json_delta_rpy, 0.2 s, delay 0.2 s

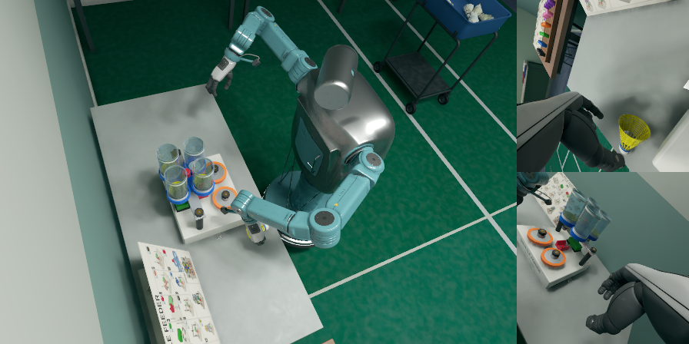R 435 -297 302, 0 -1 -100, 96 28 -1, 42, tips 15 18 125, 21 76 125, 4 75 125. L 466 231 84, -44 -28 -85, -3 -94 33, 48, tips 15 -3 124, 15 -90 125, 6 -44 74. Base. Camera 821 619 1330, -31 -43 -85, -91 40 13

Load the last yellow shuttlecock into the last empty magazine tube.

{"left": {"position": {"x": 3.8, "y": -5.1, "z": -13.8}, "rotation": {"roll": -0.4, "pitch": 0.4, "yaw": 0.5}}}
